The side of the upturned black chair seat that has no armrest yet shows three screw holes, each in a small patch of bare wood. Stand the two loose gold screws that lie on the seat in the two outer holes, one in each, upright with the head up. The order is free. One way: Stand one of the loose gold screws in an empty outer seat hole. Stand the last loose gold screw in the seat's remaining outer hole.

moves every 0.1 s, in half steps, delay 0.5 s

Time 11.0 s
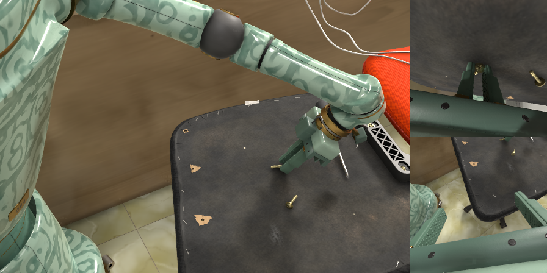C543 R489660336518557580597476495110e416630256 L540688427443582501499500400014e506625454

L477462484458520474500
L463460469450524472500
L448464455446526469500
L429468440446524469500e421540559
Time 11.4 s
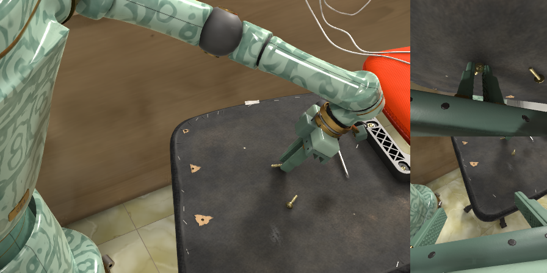C543 R489660336518557580597476495110e416630256 L540687427446584499497497400014e506625456

L416470428449522467500e414548547
L405476417453522466500e409552530
L401486413457522464500e406558514
L403498415463522461500e398564495
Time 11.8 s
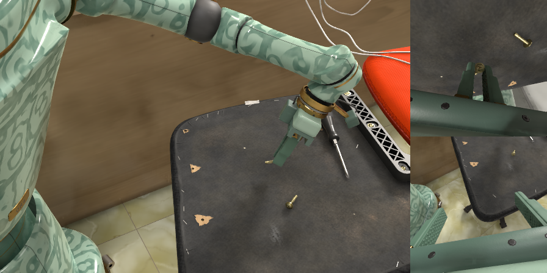C543 R489660336518557580597476495110e416630256 L535680423461590480478470407014e497627472

L410510422470520455500e389568482
L433518440476518452500e390558474
L457526460482516454500e398546475
L481526482489512467500e423526481
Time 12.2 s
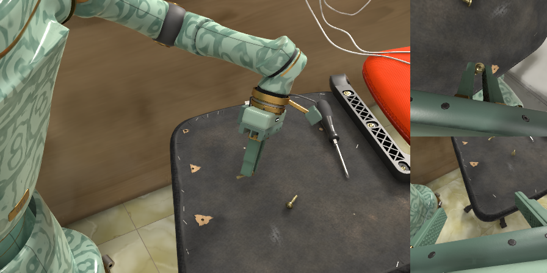C543 R489660336518557580597476495110e416630256 L517674408478586454454449427014e480636482

L494524495494508479500e451514488
L500514500497504490500
hold
hold
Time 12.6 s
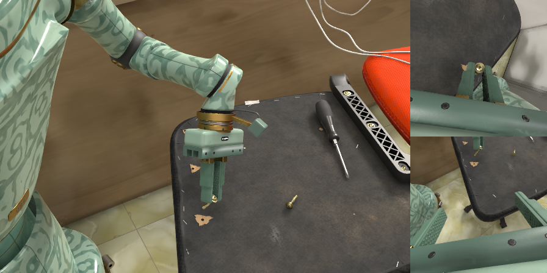C543 R489660336518557580597476495110e416630256 L501677393497579439429455446014e458649479

hold
L498500502498500498500
L498502504494498495500
L497504506491496493500
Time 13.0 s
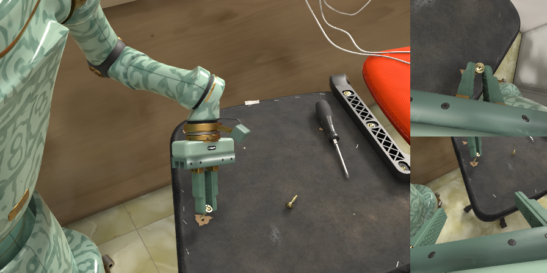C543 R489660336518557580597476495110e416630256 L500681392504576436421463451014e446653476

L497504506489494491500
L495504506487494491500
L495504506489494491500
L498506504493496493500
L500506502
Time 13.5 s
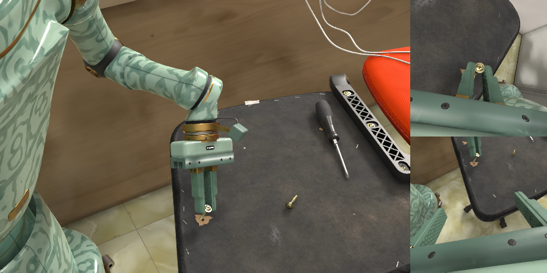C543 R489660336518557580597476495110e416630256 L500682392506575434420464451014e444653476

L500506500500500500500
L500506500
L500506500
L500498500
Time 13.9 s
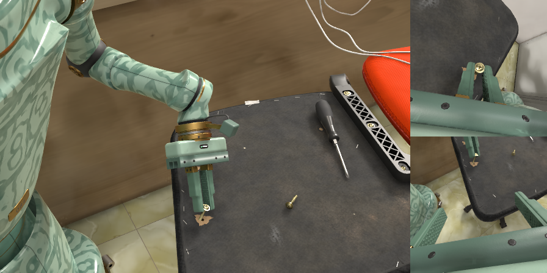C543 R489660336518557580597476495110e416630256 L499683393513569428420465451014e435653477

hold
hold
hold
hold
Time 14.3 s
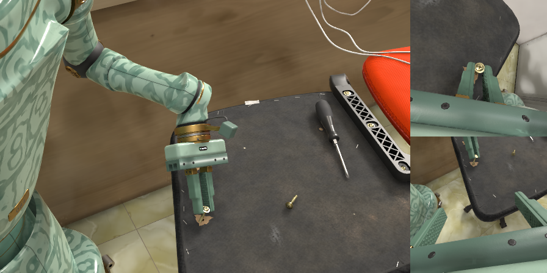C543 R489660336518557580597476495110e416630256 L499684393514568428420465451014e434653476

hold
hold
L500500502
hold
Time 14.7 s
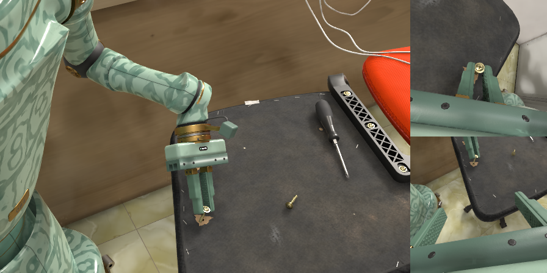C543 R489660336518557580597476495110e416630256 L499684393514568428420465451014e434653476

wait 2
L498500500496498498500
L500498504490496495500
L501498506490496495500
L503500506
L504502504
L504502502
L502502502500500496500
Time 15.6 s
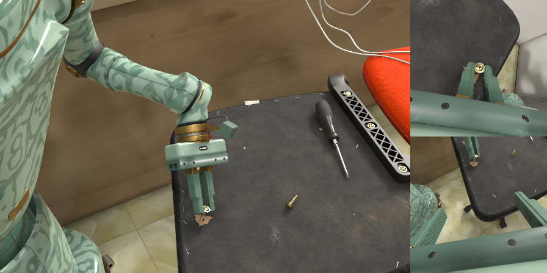C543 R489660336518557580597476495110e416630256 L499684394514567428420465451014e433653476

L500500502503500492500
L500500500507500487500
L498500498514500481500
L496500498516498475500
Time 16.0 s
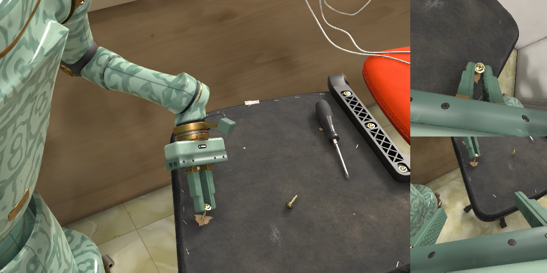C543 R489660336518557580597476495110e416630256 L500684395517564425420464451014e431652476

L496500498514498475500
L496500498512500475500
L496500498512500479500
L496502498509500485500
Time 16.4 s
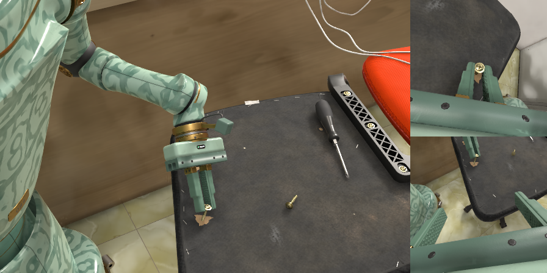C543 R489660336518557580597476495110e416630256 L500684395520565426418469451014e429652476

L496500500507500491500
L498500500
Le497502494
hold
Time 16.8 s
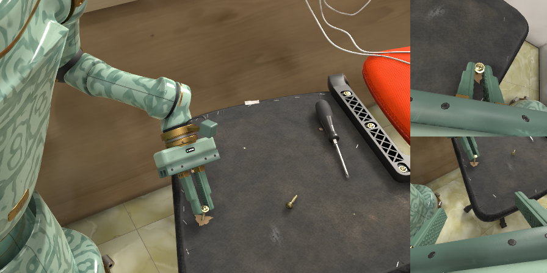C543 R489660336518557580597476495110e416630256 L499685394532568434415489448014e422653471

hold
hold
hold
hold
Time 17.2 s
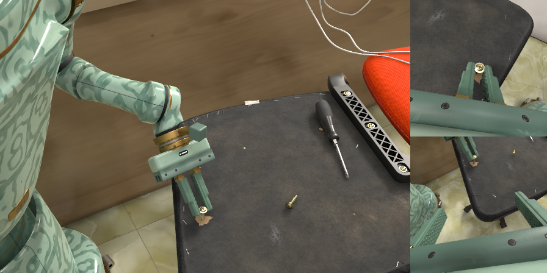C543 R489660336518557580597476495110e416630256 L498685394538568437415499448014e418653469

L498502500
hold
hold
L498502500500502500526
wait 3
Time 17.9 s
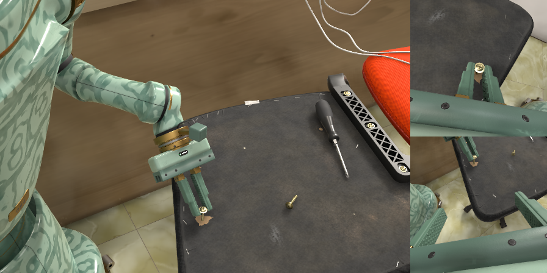C543 R489660336518557580597476495110e416630256 L498685394537568437415499448014e418653468

L500496500502500502500
L500486500506504505500
L502478500513512507500
L506470501525520512500
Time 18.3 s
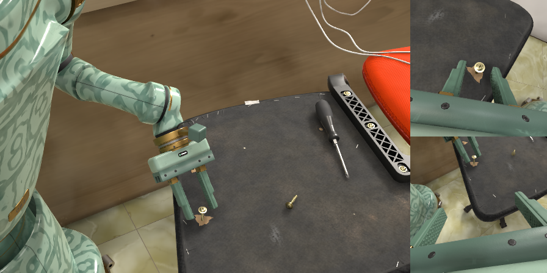C543 R489660336518557580597476495110e416630256 L498685394537568437414499448040e418653469

L516466503535528517500
L529470509545534518500
L543478514551538516500
L555484517553538515500
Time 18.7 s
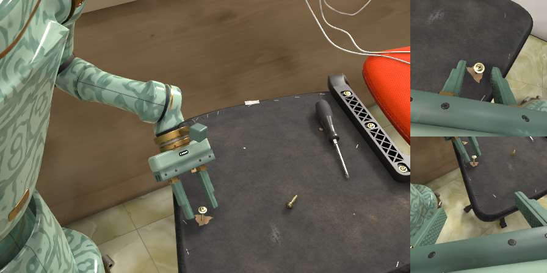C543 R489660336518557580597476495110e416630256 L498684394535570438414498449040e420654469

L563488517555538511500e669450468
L569492518556540507500e648442457
L571498516556540503500e629434453
L573502516554538499500e616424456
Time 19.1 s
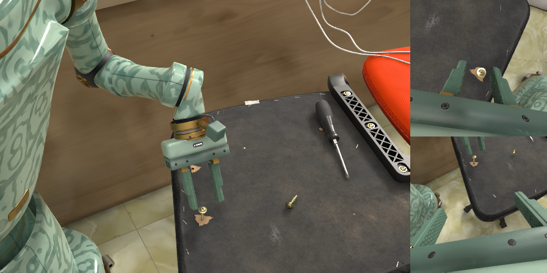C543 R489660336518557580597476495110e416630256 L501678394517585450406499465040e445656471

L573504516555538495500e602418455
L569506516553538491500e585424451
L565508514553538487500e565434443
L557514511552538482500e547448440
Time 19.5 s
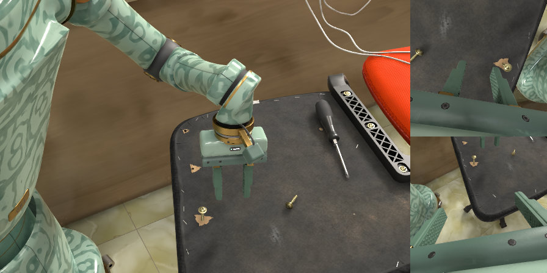C543 R489660336518557580597476495110e416630256 L514676397501599484400499493040e480647466

L547516508548538480500e535458441
L534520505544534480500e525472448
L520518502536528481500e512490457
L508516501523520486500e503500470
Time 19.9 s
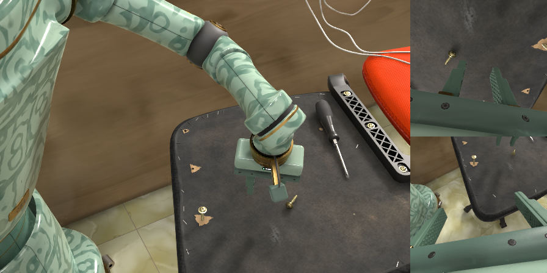C543 R489660336518557580597476495110e416630256 L529677401504597523402499520040e502631456

L502510500515514489500e500502482
Le499500492
L498502498
L498500500
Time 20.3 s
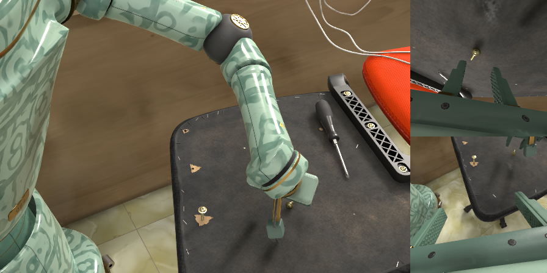C543 R489660336518557580597476495110e416630256 L539681403526582552411500545040e510622444

hold
L500500500500500500494
L500504500
L500508500
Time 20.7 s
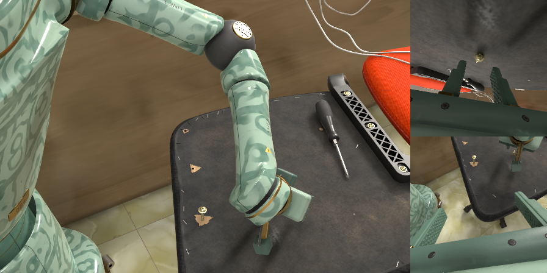C543 R489660336518557580597476495110e416630256 L541683403538572559416500554040e510622439

L500510500
L500510500
L500510500500502500500
L502510500
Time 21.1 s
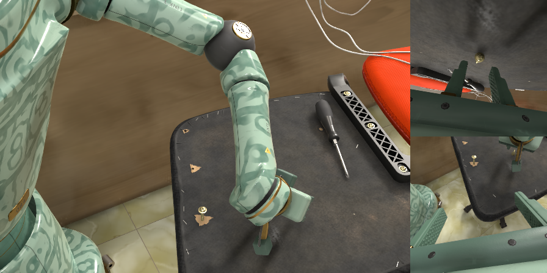C543 R489660336518557580597476495110e416630256 L541683403538572558416500554034e510622439

L500510500
L500510500
L500510500
L500510500
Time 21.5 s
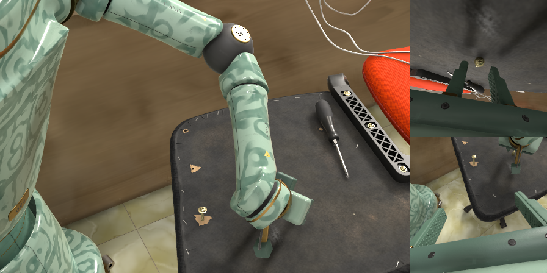C543 R489660336518557580597476495110e416630256 L541685403538572559416500554034e509623439

L500498500
hold
hold
hold
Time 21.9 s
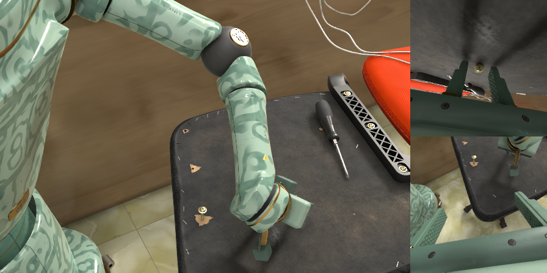C543 R489660336518557580597476495110e416630256 L541688403538572558416500555034e509625438

hold
hold
hold
L498498500498500500473
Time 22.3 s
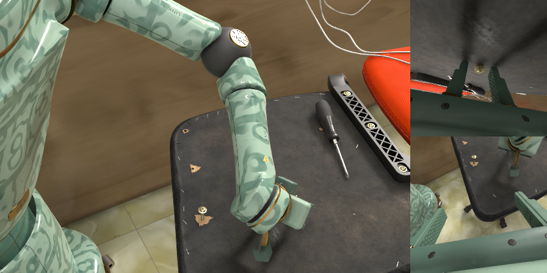C543 R489660336518557580597476495110e416630257 L541688403538572559416499555033e509625438

hold
L500498500500500500500
hold
hold
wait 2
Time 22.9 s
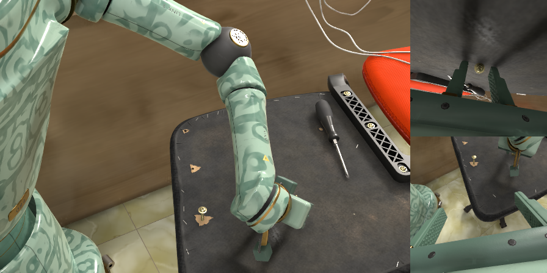C543 R489660336518557580597476495110e416630256 L541688403538572558416500555016e509625439

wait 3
L498488502496494504500
L495476506489486509500
L487468515481474516500
L476464526474464524500
L460464541468456525500
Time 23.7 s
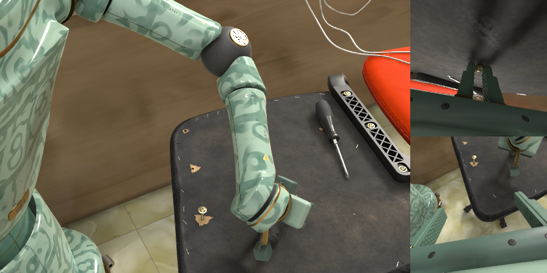C543 R489660336518557580597476495110e416630256 L541688403538572558416500555014e509625439

L447468554466452525500
L436474567462452523500
L430476572460452519500
L423482578460450517500
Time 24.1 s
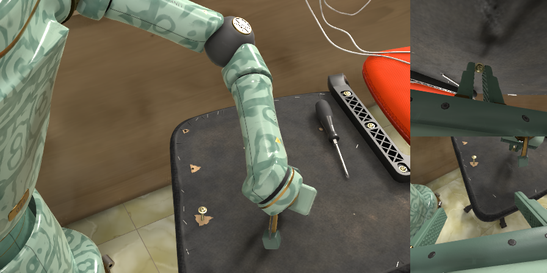C543 R489660336518557580597476495110e416630256 L540683405525580554410498544014e510621442

L421484579461450515500
L421488581459452511500
L421490581459452507500
L425494576460452503500
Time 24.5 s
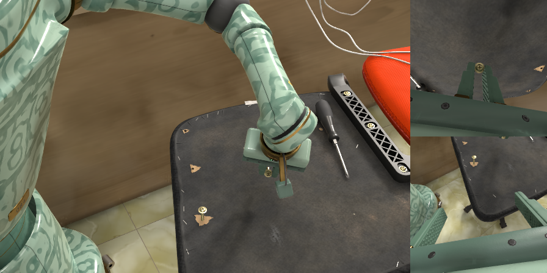C543 R489660336518557580597476495110e416630256 L529677416496594535401490514014e509615461

L430496568462454499500
L436498563464456497500
L443502559464456495500
L449504554464454493500
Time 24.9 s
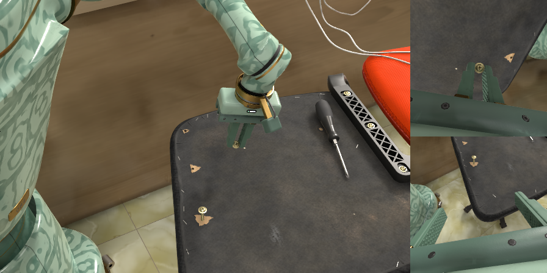C543 R489660336518557580597476495110e416630256 L513674432482598502403482484014e492609490

L456508546467454489500
L464512539469454487500
L473516532473458488500
L486518525477464488500
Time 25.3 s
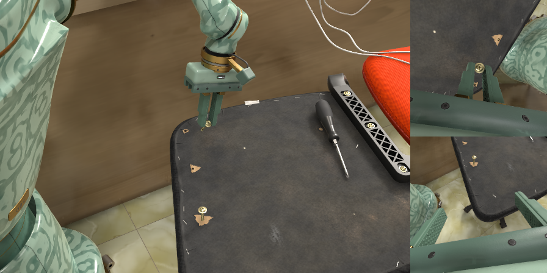C543 R489660336518557580597476495110e416630256 L497674447488594468414474456014e464582511

L491520513483470488500
L494518503489478491500
L496514500492486495500
L498508500
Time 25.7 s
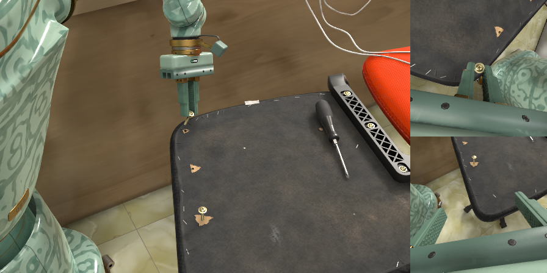C543 R489660336518557580597476495110e416630256 L490676454507586449427469439014e455571512

hold
hold
hold
L498500500498500498500
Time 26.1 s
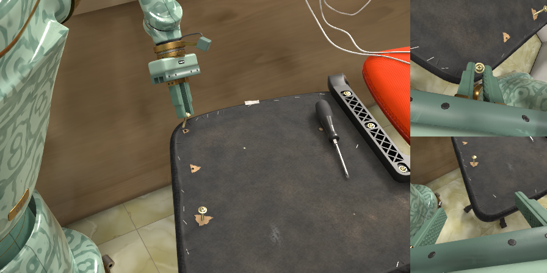C543 R489660336518557580597476495110e416630256 L489680457523578442438467429014e444576514

L500504500496498496500
L500508500497498494500
L500510500497498494500
L498510498496498496500
L498508498e484518501
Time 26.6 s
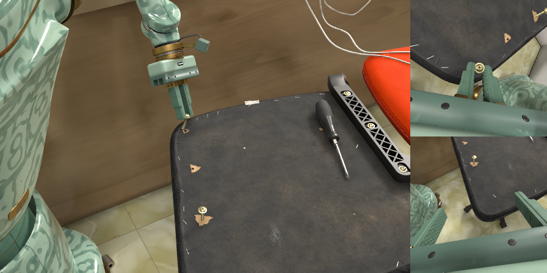C543 R489660336518557580597476495110e416630256 L489681457524578442439466429014e443578514

L500508500
L500506502
L500500500
hold
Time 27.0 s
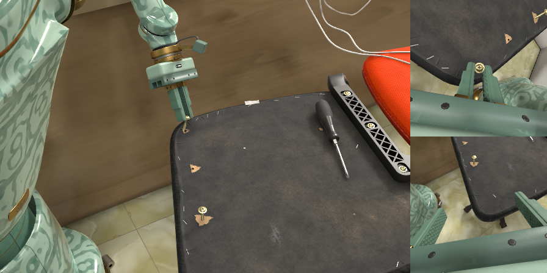C543 R489660336518557580597476495110e416630256 L489682457528575440438467429014e439582514

hold
hold
hold
hold
